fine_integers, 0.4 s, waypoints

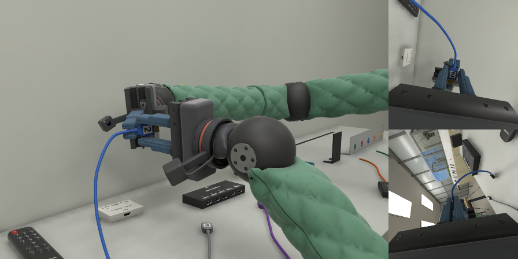R 913 -95 203, 17 98 -8, -8 -7 -99, 5. L 887 -80 204, 72 -70 1, 6 7 100, 26. Camera 866 590 323, -8 -98 -17, -100 8 0
91347,-9530,20322,-16391,1940,-823,550,88726,-8016,20383,14315,6864,5565,2585

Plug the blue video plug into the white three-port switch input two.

91363,-9493,20314,-16386,1935,-823,2550,88722,-7983,20388,14308,6871,5566,4
